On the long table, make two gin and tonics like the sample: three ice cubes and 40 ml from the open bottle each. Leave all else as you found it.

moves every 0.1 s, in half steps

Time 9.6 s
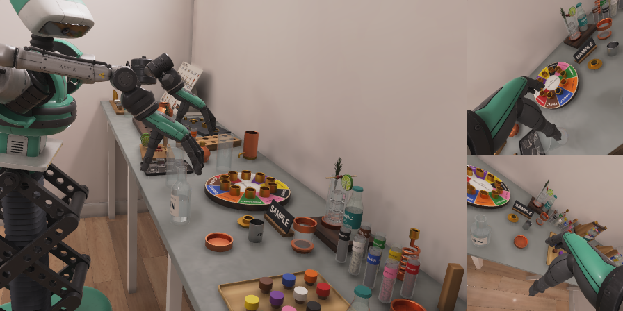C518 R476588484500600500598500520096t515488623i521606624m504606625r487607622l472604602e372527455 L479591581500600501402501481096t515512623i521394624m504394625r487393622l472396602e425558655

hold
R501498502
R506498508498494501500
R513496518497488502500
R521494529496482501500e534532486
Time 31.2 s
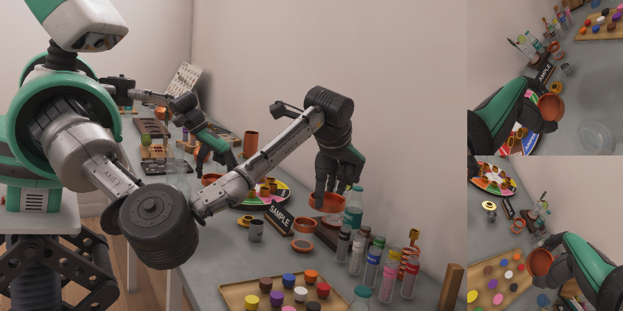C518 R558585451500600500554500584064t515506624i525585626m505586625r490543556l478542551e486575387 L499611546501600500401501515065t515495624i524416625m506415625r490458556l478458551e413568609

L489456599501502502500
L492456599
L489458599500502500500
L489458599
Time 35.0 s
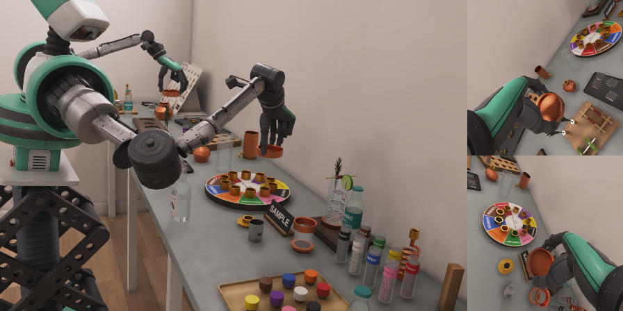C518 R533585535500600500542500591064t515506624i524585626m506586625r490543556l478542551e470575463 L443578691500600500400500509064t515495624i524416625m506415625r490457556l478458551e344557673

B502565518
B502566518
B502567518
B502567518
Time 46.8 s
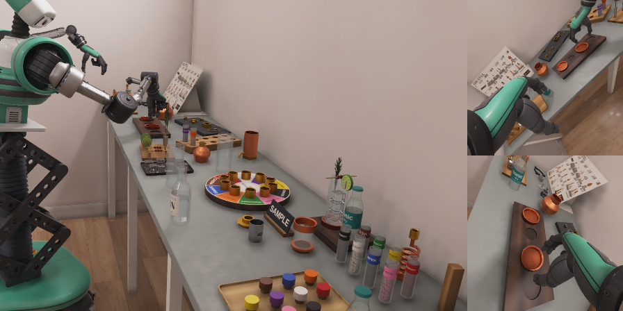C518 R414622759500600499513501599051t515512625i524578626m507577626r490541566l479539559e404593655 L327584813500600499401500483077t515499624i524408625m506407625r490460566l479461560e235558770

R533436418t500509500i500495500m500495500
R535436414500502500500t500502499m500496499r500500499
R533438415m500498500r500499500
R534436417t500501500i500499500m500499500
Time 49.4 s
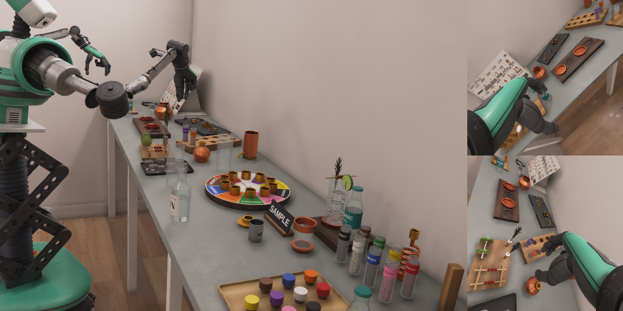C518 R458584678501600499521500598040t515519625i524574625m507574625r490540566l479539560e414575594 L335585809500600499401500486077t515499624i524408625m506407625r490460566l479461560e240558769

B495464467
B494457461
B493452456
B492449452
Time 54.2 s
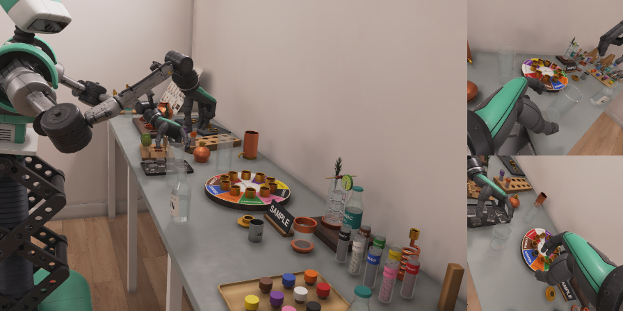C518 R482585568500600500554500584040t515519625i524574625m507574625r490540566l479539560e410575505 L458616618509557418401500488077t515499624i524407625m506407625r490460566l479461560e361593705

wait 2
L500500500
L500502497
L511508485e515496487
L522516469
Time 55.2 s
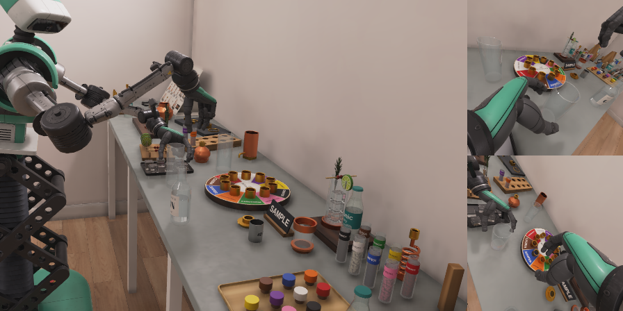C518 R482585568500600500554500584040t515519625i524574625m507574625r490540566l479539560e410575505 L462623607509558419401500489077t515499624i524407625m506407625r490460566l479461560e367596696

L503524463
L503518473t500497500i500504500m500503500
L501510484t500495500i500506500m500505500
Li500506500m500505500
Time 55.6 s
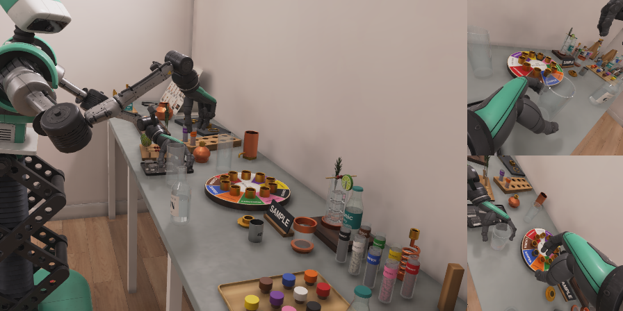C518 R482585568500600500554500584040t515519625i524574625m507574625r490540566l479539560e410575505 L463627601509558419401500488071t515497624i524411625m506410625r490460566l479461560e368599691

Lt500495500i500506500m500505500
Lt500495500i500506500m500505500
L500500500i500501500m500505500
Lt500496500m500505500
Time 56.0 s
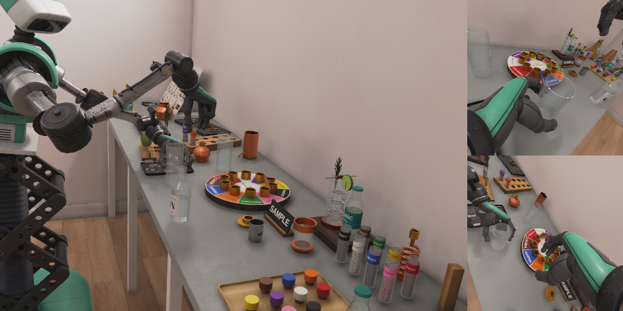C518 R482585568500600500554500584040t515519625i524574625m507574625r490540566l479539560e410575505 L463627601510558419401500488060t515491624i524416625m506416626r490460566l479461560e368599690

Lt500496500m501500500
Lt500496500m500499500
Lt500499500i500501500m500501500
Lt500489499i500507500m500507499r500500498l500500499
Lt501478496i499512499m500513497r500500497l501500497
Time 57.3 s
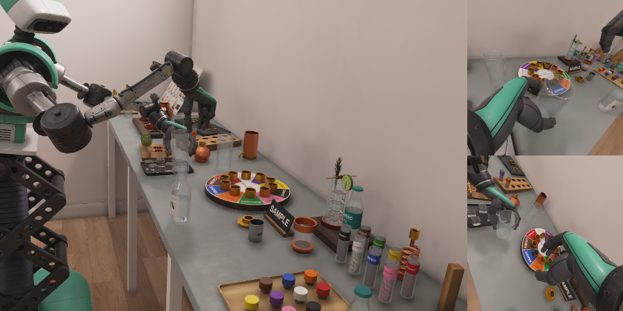C518 R482585568500600500554500584040t515519625i524574625m507574625r490540566l479539560e410575505 L467617612515567427401505484053t514487624i524419625m506418625r490459558l479459553e369594695

R496510522500506500500 L535462591524492493500e503458535
R490522544500512500500 L535464591524492493500r499499499l500499498e501460529
R486534566500516500500 L535466591524492493500e501462526
R482544582500520500500 L536466589521490492500e502462523
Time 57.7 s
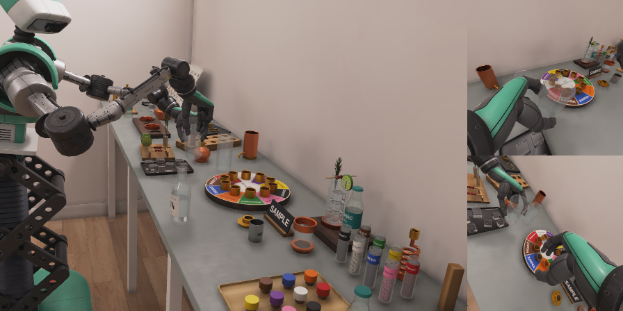C518 R480591579500600500562500578040t515519625i524574625m507574625r490540566l479539560e411577507 L475610632523577441403513479053t515487624i524419625m506419625r490458557l478458551e369585702

R481548587500522500500 L536466589521490492500r500499499
R482546589500522500500 L536464589521492495500
R480546590500522500500 L536464589521492495500
R480546590502522499500 L537466591520492493500
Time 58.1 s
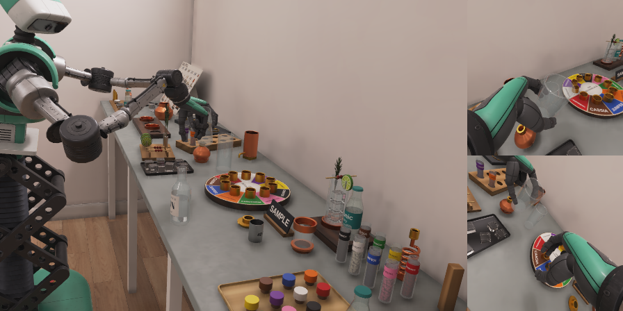C518 R476600597499600500573501569040t515519625i524574625m507574625r490540566l479539560e415584516 L483603650529584454405520476053t515487624i524419625m506419625r490457556l478458551e370577706

R482544589502522499500 L536474592518494495500
R482544589500522500500 L536482592518494495500
R483544590500522500500 L536500592517492493500
R483544590500520500500 L533516589515494494500e503492498
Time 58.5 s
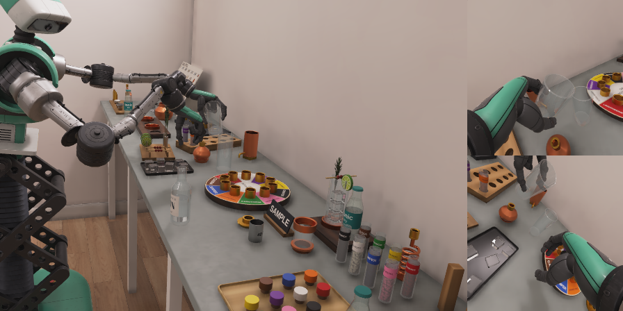C518 R471611619499600500584501554040t515519625i524574625m507574625r490540566l479539560e419592530 L492601673535588468407528475053t516487624i524419625m506419625r490457556l478458551e370573706

R483544588500520500500 L527528579514494495500e505494497
R483544583500520497500 L521526568511494495500
R485542569500518497500 L516516550508496497500
R488536552500514500500 L511506534506498498500
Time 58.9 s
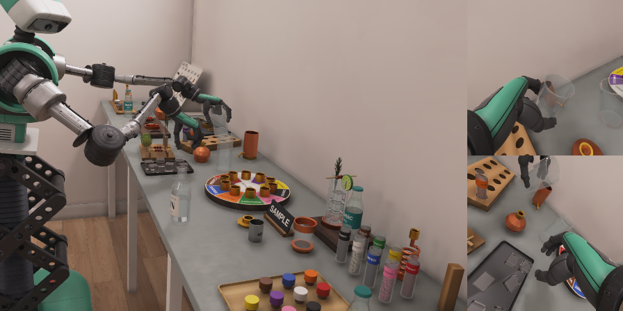C518 R468621636500600500591500542040t515519625i524574625m507574625r490540566l479539560e420597546 L496606687538589475409532474053t516487624i524419625m506419625r490457556l478458551e372573705

R494532529500508500500 L506498515
R495526511502504499500 L501498504
R497516502
hold
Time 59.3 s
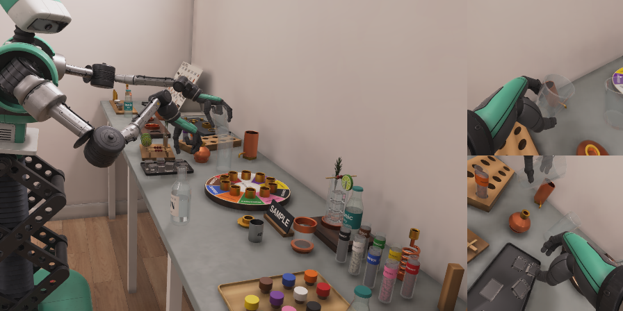C518 R467625638500600500592500539040t515519625i524574625m507574625r490540566l479539560e419599550 L497607689538589476409532474053t516487624i524419625m506419625r490457556l478458551e372573705

hold
hold
R496514491
R494532485498500501500 Lt501468493i498515498m500515497
R495542486
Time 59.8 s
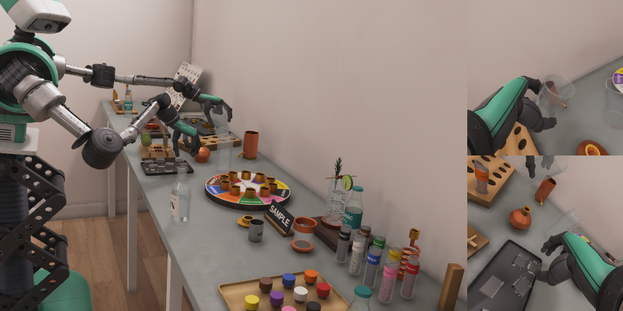C518 R467629637500600500592500539040t515519625i524574625m507574625r490540566l479539560e418601548 L497607689538589476409532474053t516487625i524419625m506419625r490457556l478458551e372573705

R497544492
R498538497
R499526498t500505500i500497500m500497500
R500512500t500507500i500495500m500495500
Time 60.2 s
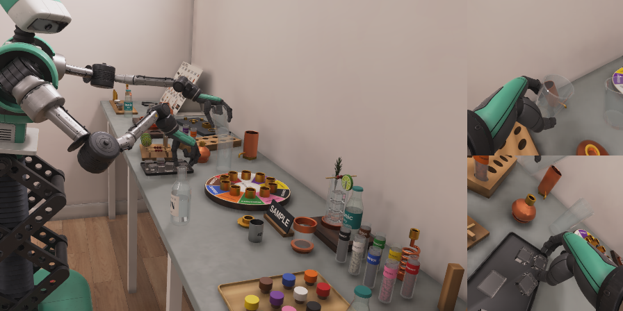C518 R466637636499600500592501539038t515520625i524574625m507573625r490540566l479539560e415603546 L497607689538589476409532474053t515487624i523419625m506419626r490457556l478458551e372573705

R499504498t500507499i500495500m500495500
R497502500t500506499i500495500m500495500
Rt500505500i500495500m500495500
Rt500500499i500499500m500499500
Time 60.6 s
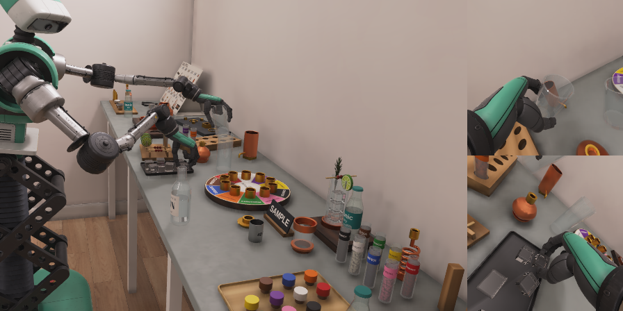C518 R466638636500600500592501539027t515526624i524569626m507569626r490540566l479539560e415603546 L497607689538589476409532474053t515487624i523419625m506419626r490457556l478458551e372573705

R500498500t501506498i500498499m500498499r500500499l500500499
Rt501512497i499496499m499496498r500500497l501500497
Rt501515496i499494498m499494497
R500494500t501513497r500500497l501501497
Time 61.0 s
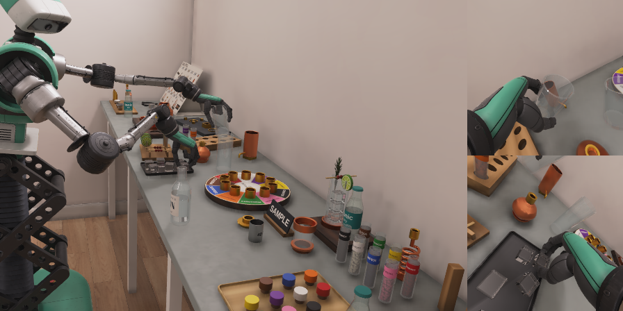C518 R466638636499600500592501539026t515527624i523568625m506568625r490540564l479539557e415603546 L497607689538589476409532474053t515487624i523419625m506419626r490457556l478458551e372573705

R499474498t501513497i499493498m500493498r500500497l501500497
R500452500502500499500r500500497l500500498e513484498
R511438505510500497500r500500497l500500498
R522430511521500495500
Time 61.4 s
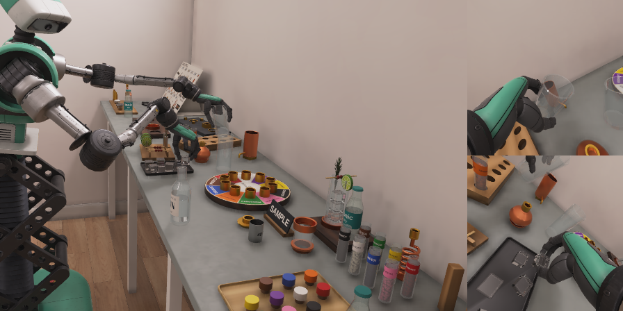C518 R467629637500600503592499539025t515527624i523568625m506568625r490540561l479540555e417601546 L497607689538589476409532474053t515487624i523419625m506419626r490457556l478458551e372573705

R538420519530498494500r500501497l500501498
R550414529535498495500
R550414540537498493500
R546416551536498492500r499501498l500501498
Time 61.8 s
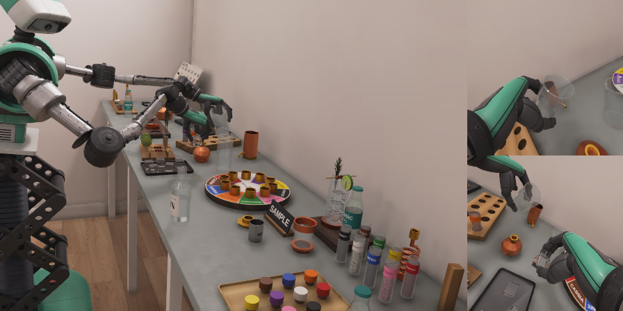C518 R477611644504596527591485538025t515527624i523568625m506568625r490541558l479541553e419598548 L497607689538589476409532474053t515487624i523419625m506419626r490457556l478458551e372573705

R544420555534498493500
R543418558533498494500e516480540
R540420557533498494500t500513497r500502499e516476543
R542424556530500494500e512476545
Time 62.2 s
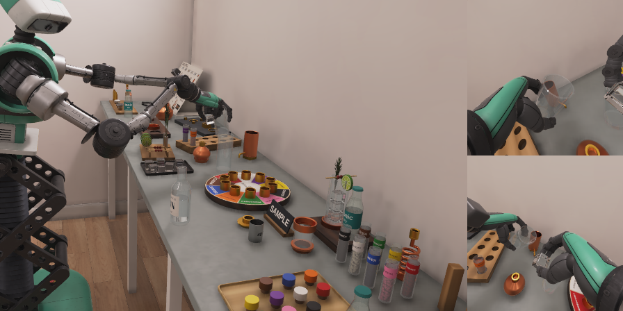C518 R487593657507586550590473534025t515527624i523568625m506568625r490542556l478541551e423594557 L497607689538589476409532474053t515487624i523419625m506419626r490457556l478458551e372573705

R537438552525500494500
R530454545521500495500
R520480535512500496500
R510502525506500498500
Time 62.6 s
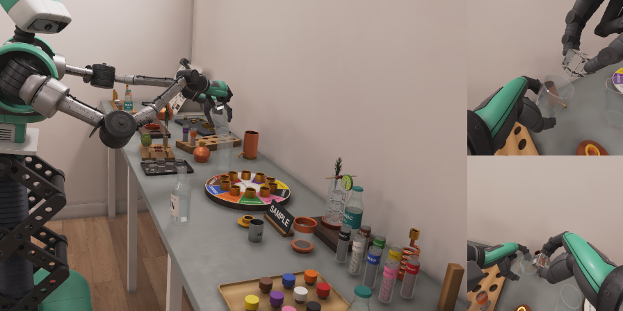C518 R494583668509578562589466530025t515527624i523568625m506568625r490543556l478541551e424590566 L497607689538589476409532474053t515487624i523419625m506419626r490457556l478458551e372573705

R502508513
hold
hold
hold
hold
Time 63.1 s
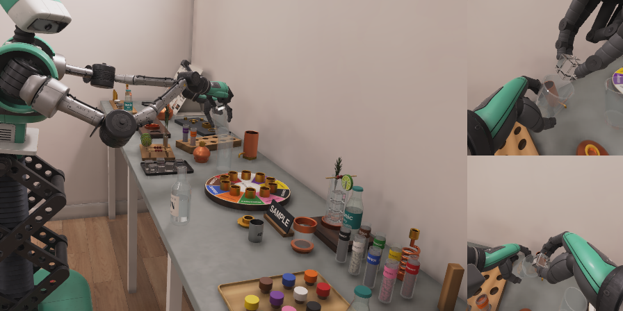C518 R494584670509577563589465530025t515527624i523568625m506568625r490543556l478541551e424590567 L497607689538589476409532474053t515487624i523419625m506419626r490457556l478458551e372573705

R499512513498502497500
R497524527495504496500
R497526527495504496500
R499520520t501510497i500495499m500495498
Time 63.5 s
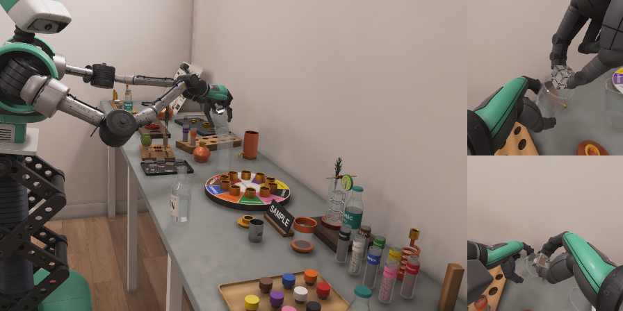C518 R494589674512579561589464529025t515527624i523568625m506568625r490543556l478541551e423590570 L497607689538589476409532474053t515487624i523419625m506419626r490457556l478458551e372573705

R501512509t500503500i500498500m500498500
R500504503t500499500i500501500m500501500
Rt500499500i500501500m500501500
Rt500499500i500502500m500502500
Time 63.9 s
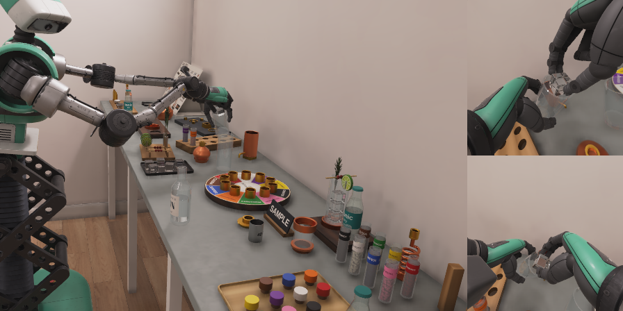C518 R495590675513579560589464529028t514525625i523569625m506569625r490543556l478541551e422591572 L497607689538589476409532474053t515487624i523419625m506419626r490457556l478458551e372573705

Rt500496500i500504500m500503500r500500501l500500501
Rt500494500i500505500m500505500r500498504l500499503
Rr500499503l501497504
Rr500498506l501498505
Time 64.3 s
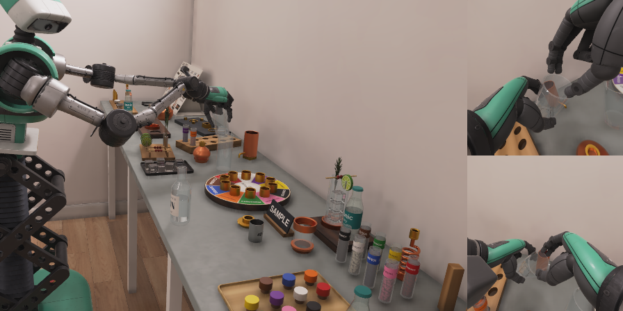C518 R494590675513579560589464529037t514521624i523573625m506573625r490542558l478541553e422591572 L497607689538589476409532474053t514487624i523419625m506419626r490457556l478458551e372573705

R497490492
R495476482r500500504l500499503
R488474472496500501500r500500502l500500502
R476484466490500503500r500500502
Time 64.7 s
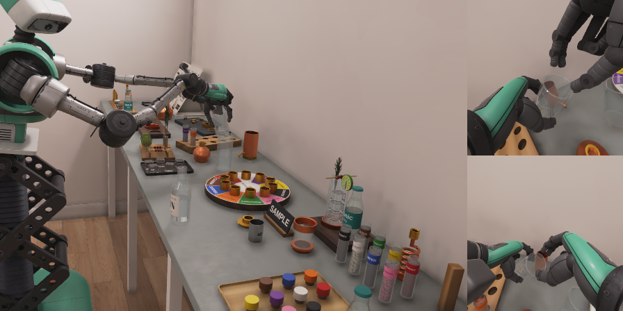C518 R493587672513579560589464529039t514520624i523574625m506574625r490541564l478538558e423591569 L497607689538589476409532474053t514487624i523419625m506419626r490457556l478458551e372573705

R460504460482502505500r500500502l500501501
R442522453475502506500l500500501
R433538450470502506500r500500501
R433550450467502509500e497512461
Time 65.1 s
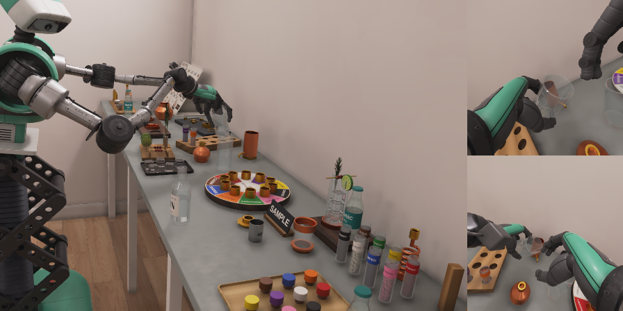C518 R482591661511589545590472533039t514520624i523574625m506574625r490541566l478539559e422594562 L497607689538589476409532474053t514487624i523419625m506419626r490457556l478458551e372573705

R437560452467502509500e497508465
R443568454467502509500
R450576460465502510500
R450580467466502511500
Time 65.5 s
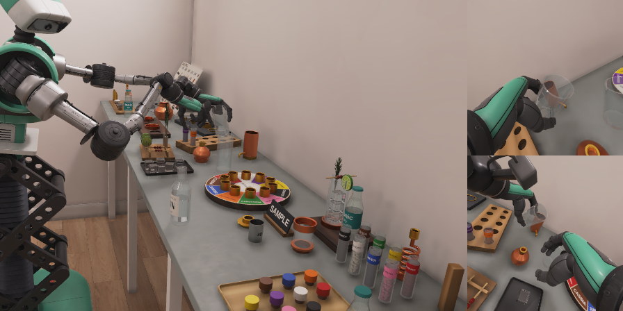C518 R470606651506597522592486536039t514520624i523574625m506574625r490540566l478539559e421596555 L497607689538589476409532474053t514487624i523419625m506419626r490457556l478458551e372573705

R453576475470502509500
R460570482473502507500
R472558488479502505500
R487544495488502504500
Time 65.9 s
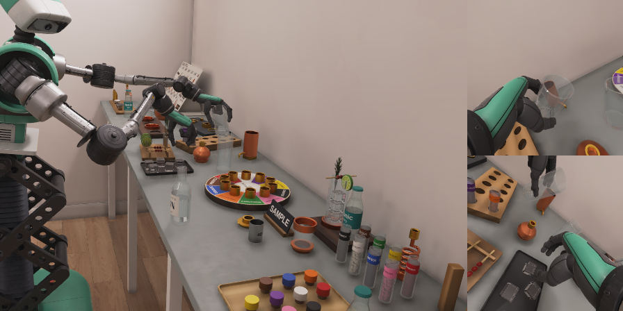C518 R461622645501600503593498536039t514520624i523574625m506574625r490540566l478539559e419600555 L497607689538589476409532474053t514487624i523419625m506419626r490457556l478458551e372573705

R496526498494500502500
R499510498
hold
hold
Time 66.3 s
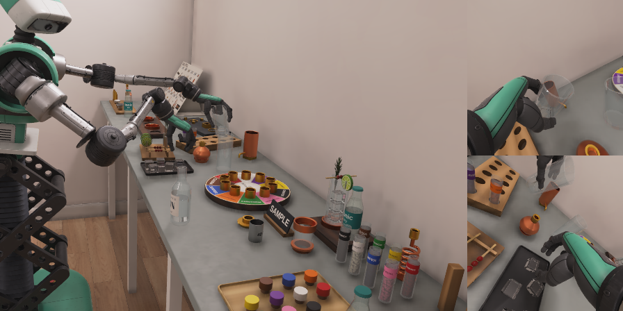C518 R461625645500600500593500536039t514520624i523574625m506574625r490540566l478539559e418601555 L497607689538589476409532474053t514487624i523419625m506419626r490457556l478458551e372573705

R501514502500504500500
R501532502500506500500
R500544500
R498544501
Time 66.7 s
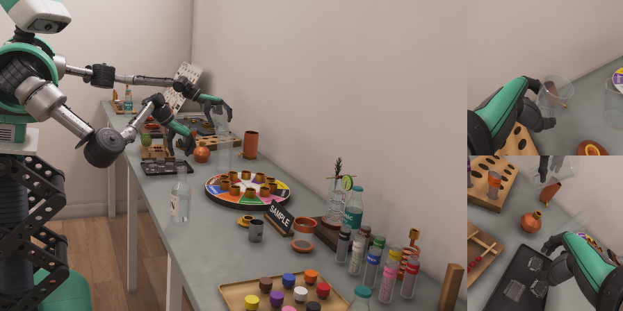C518 R461631645500600500594500534039t514520624i523574625m506574625r490540566l478539559e417603556 L497607689538589476409532474053t514487624i523419625m506419626r490457556l478458551e372573705

R500534500e495506493
R497524500t501503500i500498500m500497500
R499514498t501505500i500496500m500495500
Ri500496500m500495500
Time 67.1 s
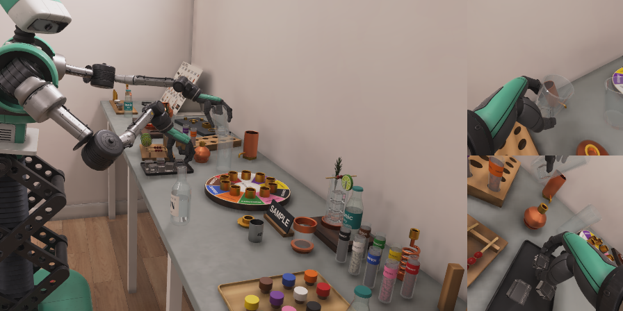C518 R461637645500600500594500534034t515522624i523572625m506571625r490540566l478539559e416604555 L497607689538589476409532474053t514487624i523419625m506419626r490457556l478458551e372573705

R500500500t500504500i500496500m500495500
Rt500504500i500496500m500495500
Rt500504500i500496500m500495500
Rt500501500i500501500m500499500
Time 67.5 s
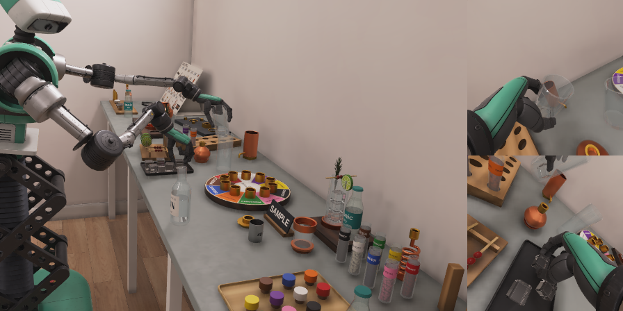C518 R461638645500600500594500534027t515525625i524568625m506567626r490540566l478539559e416604555 L497607689538589476409532474053t514487624i523419625m506419626r490457556l478458551e372573705

Rt500506499i500499500m500497499r500500499
Rt501512497i500496499m500495498r500500497l501501498
R499494498t501515496i499493498m500493497l501501497
R499476498r500500497
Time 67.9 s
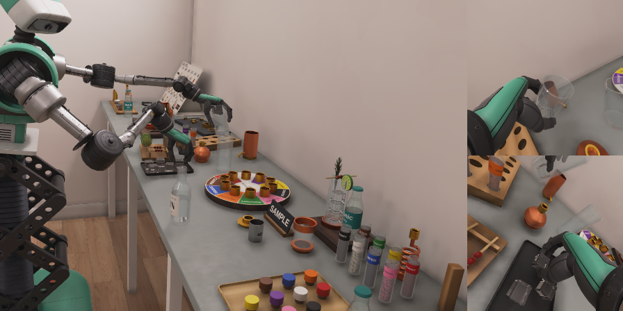C518 R461637645500600500594500534025t515527624i524568625m507567626r490540564l479539557e416604555 L497607689538589476409532474053t514487624i523419625m506419626r490457556l478458551e372573705

R502454499502500499500t501514496i499492498m499491496r500500497l501500498
R511436505510498497500m499491497r500500497l501500498
R522428507519498496500r500500497l500500498
R539418510525498494500
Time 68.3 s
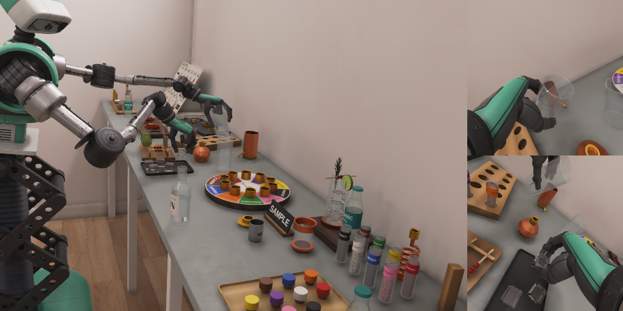C518 R464625647502600508594496534025t515526624i523567625m506566625r490540560l479540555e418601554 L497607689538589476409532474053t514487624i523419625m506419626r490457556l478458551e372573705

R548408513530496491500t501515496i499494499m500492497r500501497l500500498e516478491
R548402515532496490500e517476493
R544400520533496491500
R546408531531496492500t500515496r499501498l500501499
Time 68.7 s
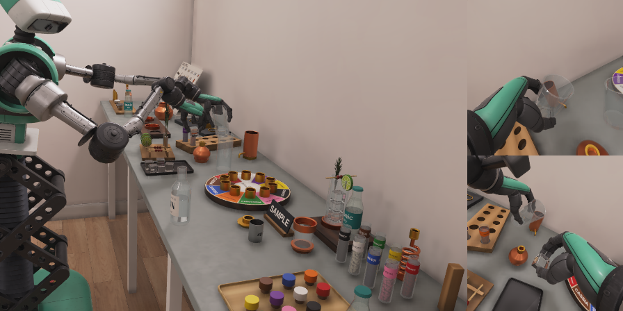C518 R474604651507595530592482534025t516526624i523567625m506566625r490541558l479540553e421597553 L497607689538589476409532474053t514487624i523419625m506419626r490457556l478458551e372573705

R552416542531496492500
R557428550530496491500
R560438553530498491500r500501499l500501499
R553452551527498493500
